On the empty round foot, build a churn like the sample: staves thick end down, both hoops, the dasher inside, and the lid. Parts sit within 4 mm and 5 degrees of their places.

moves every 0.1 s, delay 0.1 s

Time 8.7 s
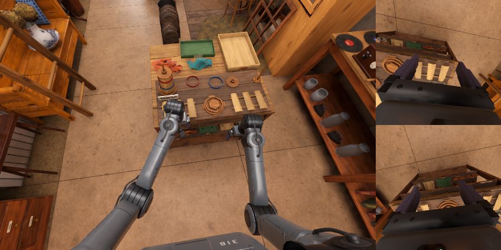C569 R567700306500600500401500488094e564654216 L486689318500600500401500488094e454645234

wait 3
Le497498504
hold
Le498498506
hold
hold
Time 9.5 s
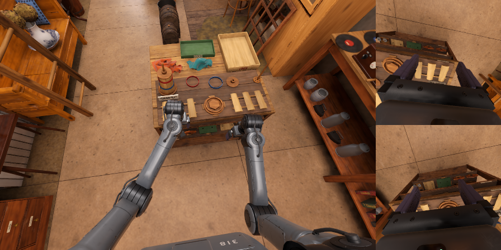C569 R567700306500600500401500488094e564654216 L486689318500600500401500488094e453644236

hold
hold
B502496496
B506487488
B511476479
B515466470
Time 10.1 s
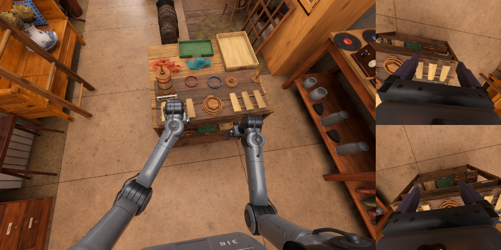C569 R567700306500600500401500488094e564654216 L486689318500600500401500488094e453644236

B518457463
B521450456
B523446452
B524443449
B524442449
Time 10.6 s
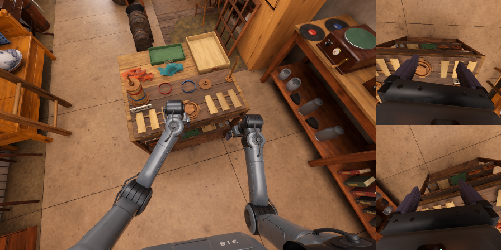C569 R567700306500600500401500488094e564654216 L486688318500600500401500488094e453644236

B523443450
B522446452
B521451457
B518459463
B514468471
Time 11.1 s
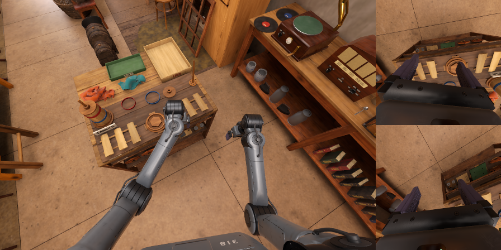C569 R568700306500600500401500488094e563654216 L486689318500600500401500488094e453644236

B510477479
B505487489
hold
hold
hold
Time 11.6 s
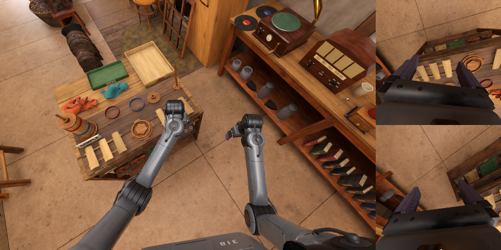C569 R568700306500600500401500488094e563654216 L486689318500600500401500488094e453644236

hold
hold
hold
hold
L499499502501501501500
L497497508504503502500
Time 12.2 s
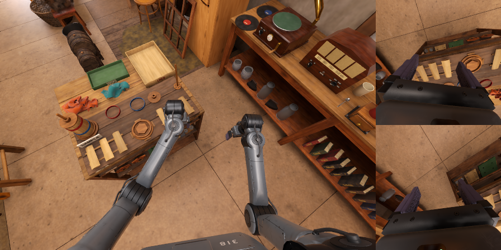C569 R567700306500600500401500488094e564654216 L486689318500600500401500488094e453644236

L494493517507506504500
L491489525511510507500
L489484533515515510500
L488480540518519513500
L489474546520522515500
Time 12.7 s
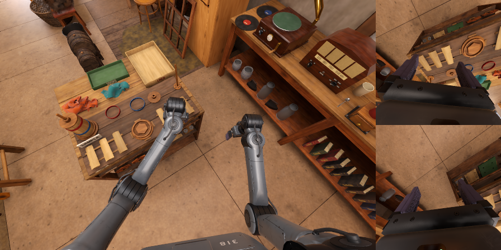C569 R567700306500600500401500488094e564654216 L482684329491598518401490503094e447642240

L491469548522525517500
L494466548523529519500
L498465545522533522500e462480520
L501467540521536524500e458475520
L501474533518539526500e456472518
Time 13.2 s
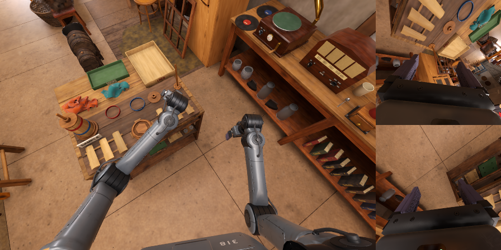C569 R567700306500600500401500488094e563654216 L479667355482575563423449538094e431634251

L497485525513541530500e454467516
L485496518509543535500e451462513
L468506512504544539500e449458508
L454513503499543540500e450455502
L447513495495541536500e454453498
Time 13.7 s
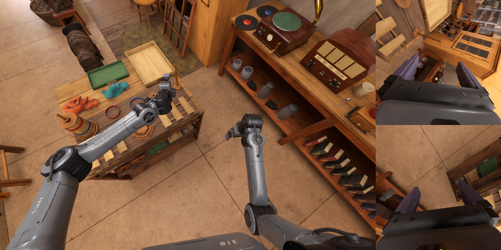C569 R567700306500600500401500488094e563654216 L472660368505553584510416553094e405614260

L445510488492538530500e460454495
L443507481490534525500e465456492
L440503474488531520500e469457489
L437500465486528516500e471459485
L435496458484524512500e474462482
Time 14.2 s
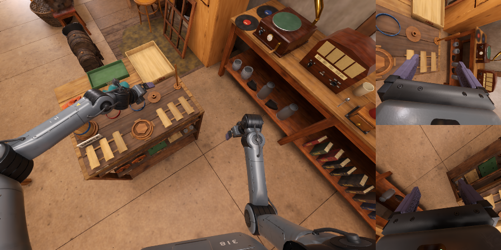C569 R567700306500600500401500488094e563654216 L441665360525573564581448527094e383589257

L437493452484521508500e476466478
L442488448484518503500e479469477
L448485445484515499500e482474476
L456481447486512496500e485476476
L464480449488510494500e485480477
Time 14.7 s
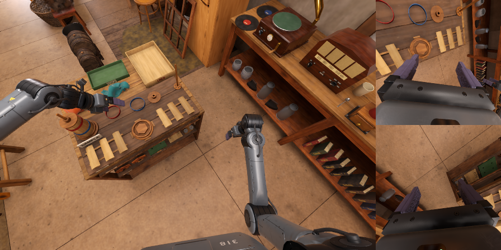C569 R567700306500600500401500488094e563654216 L407660333534589529593463505094e370572244

L472479452489508492500e490485479
L479479457491506491500e491488480
L484480463493504490500e491492481
L489482469495503491500e493494483
L493485476496502492500e496495488
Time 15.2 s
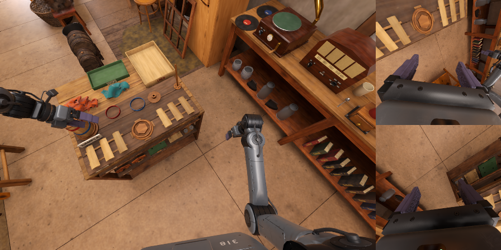C569 R567700306500600500401500488094e563654216 L392649308551586507586449501094e363563231

L495488482497501493500e497496491
L497491487498501495500
L499495493
L500499498499500499500
hold
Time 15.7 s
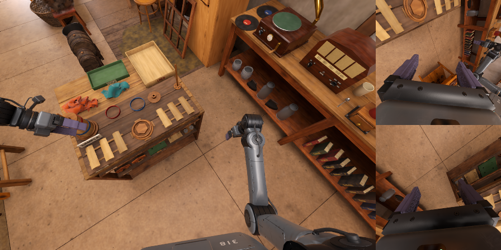C569 R567700306500600500401500488094e563654216 L389643298560580502580440501094e361562225

hold
R499500501
R496499504501498500500
R489497511503495500500
R480494519505491500500
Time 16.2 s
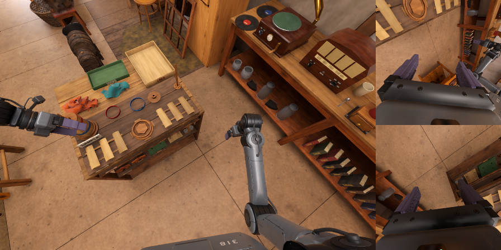C569 R566699308500600501401500485094e563654217 L389643298560580501580440502094e361562226

R472491526507487500500
R463487532509483500500
R454483537511479499500
R445479541513475499500
R437474542515472498500
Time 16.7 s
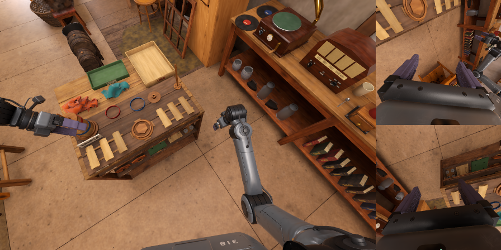C569 R546692325498598518411507455094e562653226 L389643298560580501580440502094e361562226

R429469541516470497500
R424466537518467496500
R418463533520465495500e490488533
R415462526521463493500e489486534
R413462518522461491500
